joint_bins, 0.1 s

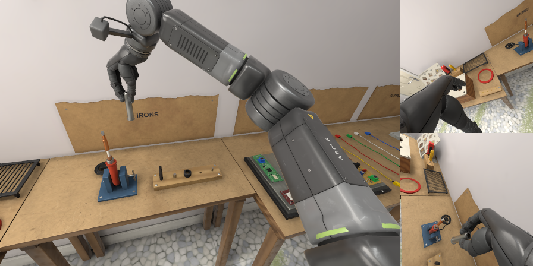R joints 114 27 -76 67 86 -81 16, 622 -120 362, 0 0 -100, 90 44 0, 9, tips 14 32 125, 24 54 125, 7 59 125, -10 43 56, -22 42 51. L joints 32 108 12 108 107 -86 21, 357 431 391, 0 0 -100, -100 0 0, 96, tips 15 12 123, 21 -106 124, 4 -106 125, -13 -107 122, -28 -104 102. Torso joints 230. Base. Head -31 28. Camera 122 -45 558, 71 -45 -54, -51 -86 5

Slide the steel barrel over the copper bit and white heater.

130 117 123 118 129 132 130 0 128 128 128 128 128 128 128 128 128 128 128 128 128 128 128 128 129 129 127 129 128 128 255 128 128 128 128 128 128 128 128 128 128 128 128 128 128 128 127 128 128 128 128 128
